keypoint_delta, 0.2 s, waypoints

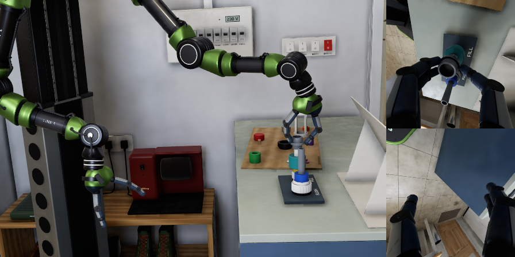R -250 622 1458, 55 83 -4, 78 -50 38, 126, tips 0 -75 146, 12 74 147, -12 74 147. L 310 470 1573, -23 97 2, 97 23 -6, 36, tips 0 27 144, 12 -26 146, -12 -27 146. Base. Camera 1500, -1 26 97, 100 5 0

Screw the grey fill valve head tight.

R500501499499500502499499501t500500500i500500500m500500500 L488500526503501504538499405t500501500i500498500m500498500 B500500500
